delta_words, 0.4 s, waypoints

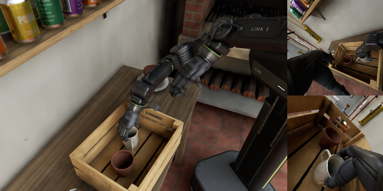R -55 736 588, 0 100 0, -62 0 -79, 57, tips 13 6 104, 18 74 105, 3 76 105, -11 71 103, -23 71 92. L 134 438 537, 0 100 0, 93 0 37, 81, tips 13 10 103, 18 -89 104, 3 -90 105, -11 -90 102, -24 -88 86. Camera 821, 0 66 75, 100 0 0

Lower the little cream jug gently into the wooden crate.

R down 3 tipaway 0 open 1t500498500i500501500m500501500r500501500l500501500
